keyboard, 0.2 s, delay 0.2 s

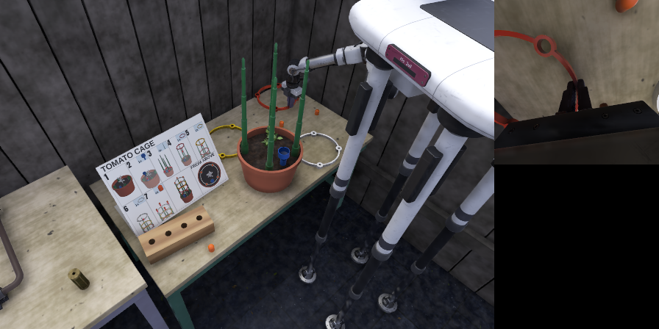R 225 1099 1412, 1 100 0, 62 0 -78, 7. Base. Camera 1153, 0 74 67, 100 0 0

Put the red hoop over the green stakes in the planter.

> a10 r52 s13 q6 x7
